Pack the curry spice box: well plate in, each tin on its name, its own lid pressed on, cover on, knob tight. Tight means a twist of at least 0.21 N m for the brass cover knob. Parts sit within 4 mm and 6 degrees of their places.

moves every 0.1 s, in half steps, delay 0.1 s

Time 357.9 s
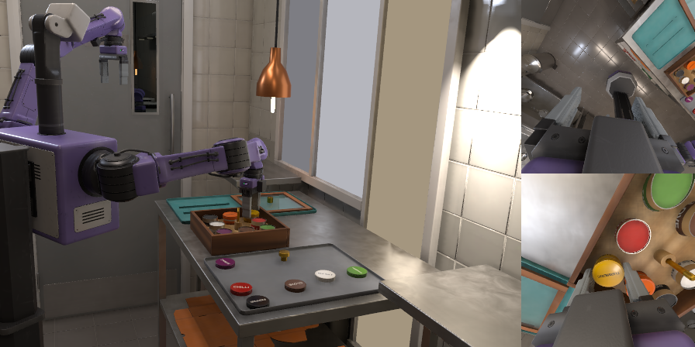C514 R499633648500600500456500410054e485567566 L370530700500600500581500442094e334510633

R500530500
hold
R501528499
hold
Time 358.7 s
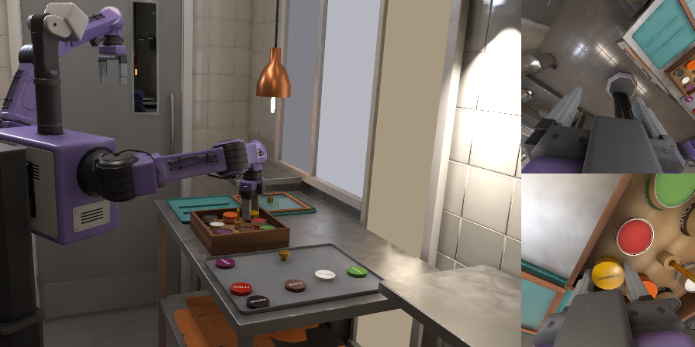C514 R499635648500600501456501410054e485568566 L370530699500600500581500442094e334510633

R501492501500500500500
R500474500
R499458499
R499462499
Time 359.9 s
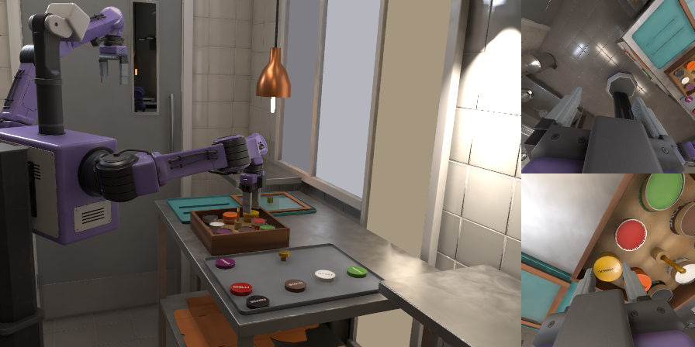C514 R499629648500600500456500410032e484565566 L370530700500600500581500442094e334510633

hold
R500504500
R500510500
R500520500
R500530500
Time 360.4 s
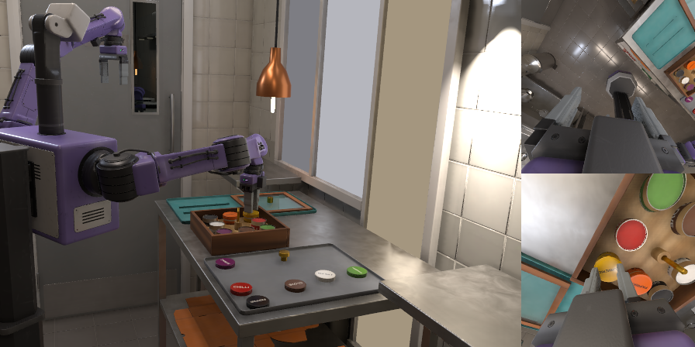C514 R499630648500600500456500410032e484565566 L370530700500600500581500442094e334510633

R499528499
R499530499
hold
hold
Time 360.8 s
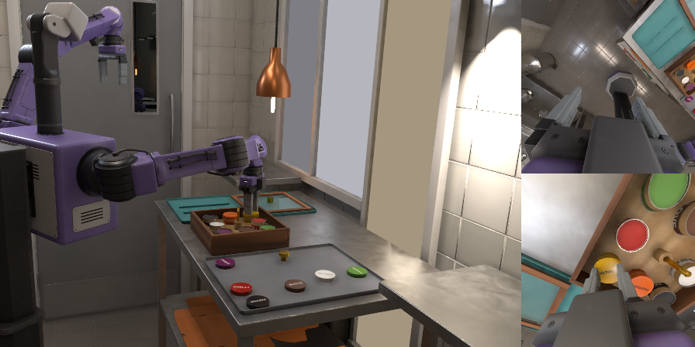C514 R499631648501600501456501410032e485566566 L369530699500600500581500442094e334510633

hold
hold
R505498490
R511472479
R527456452
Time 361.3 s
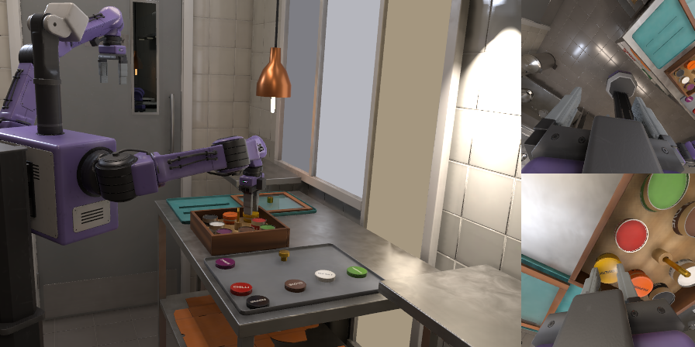C514 R500630647500600500456500410032e485565565 L370530700500600500581500442094e334510633

R542452423
R552464395
R558478382500500500534
R563490378499500501500e525502390
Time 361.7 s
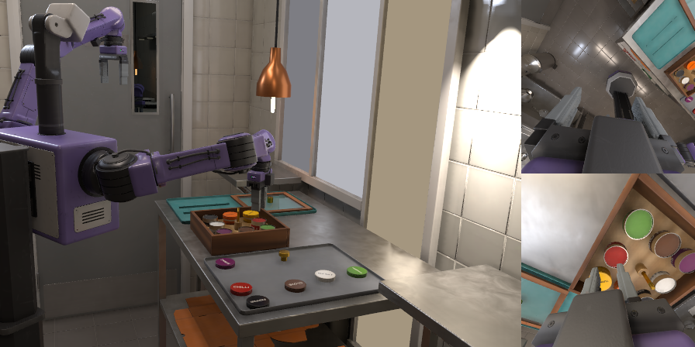C514 R507624634500600500456500410034e489562555 L370530700500600500581500442094e334510633

R564500376
R564504376
R564506376
R563506375
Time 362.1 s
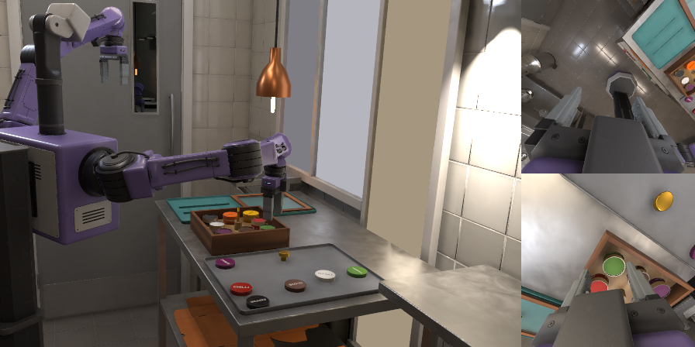C514 R518624613500600500456500410066e493562536 L370530700500600500581500442094e334510633

R563508375
R564510376
R564512376
R563512378
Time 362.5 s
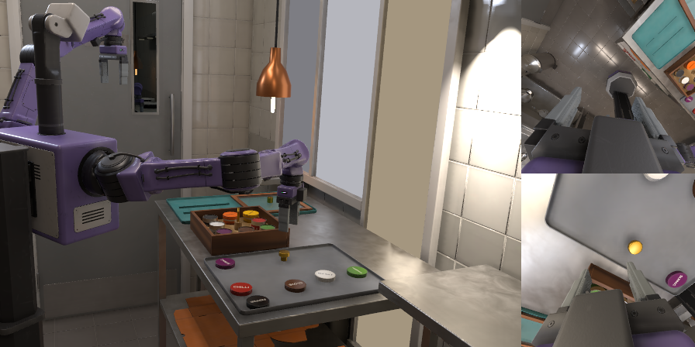C514 R530625589500600500456500410066e491566515 L370530700500600500581500442094e334510633

R564512376
R563512378
R563512378
R560512383
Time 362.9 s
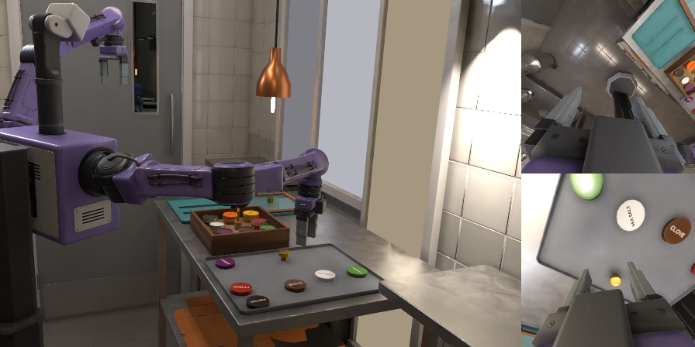C514 R540627571499600500456500410066e489569506 L370530700500600500581500442094e334510633

R555514393
R543516416497500500500
R529520442
R516518470
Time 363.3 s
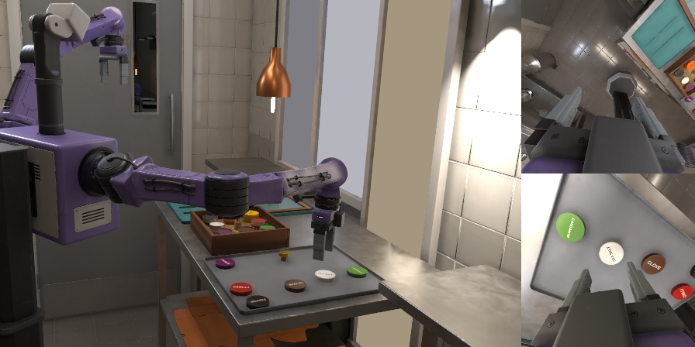C514 R549630552499600500456499410066e486574499 L370530699500600500581500442094e334510633

R506514489
R501508499
R500504500
hold
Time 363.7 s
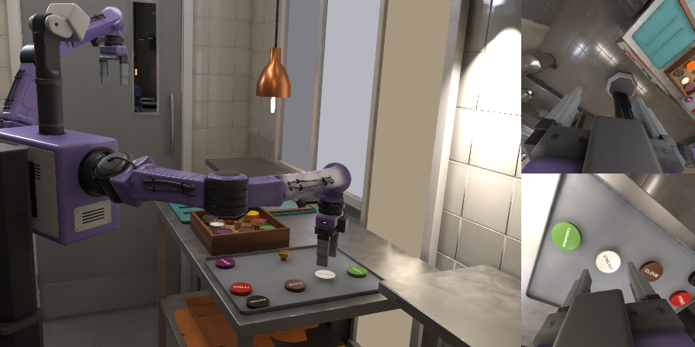C514 R550632551499600499456499410066e486574498 L370530700500600500581500442094e334510633

R500502500
hold
hold
hold
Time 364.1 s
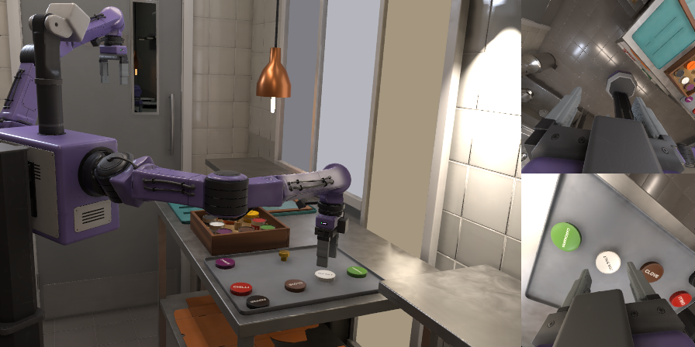C514 R550632551499600499456499410066e486574498 L370530700500600500581500442094e334510633

R497514500
R497530500
R497548500503500500500
R497554500
R497548500
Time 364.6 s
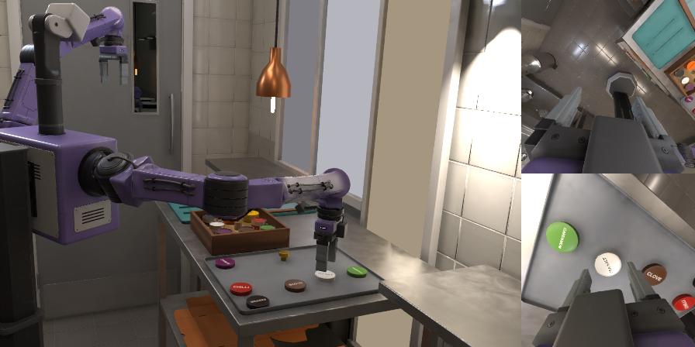C514 R550638551499600499456499410066e486575498 L370530700500600500581500442094e334510633

R497536500
hold
hold
R500500500
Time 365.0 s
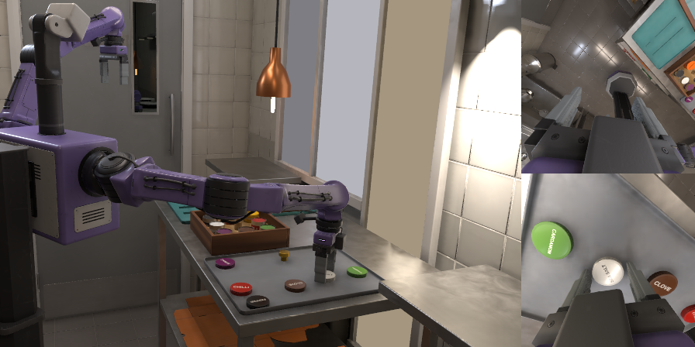C514 R550644551499600500456500410066e486575499 L370530700500600500581500442094e334510633

R500500500500500500479
hold
hold
hold
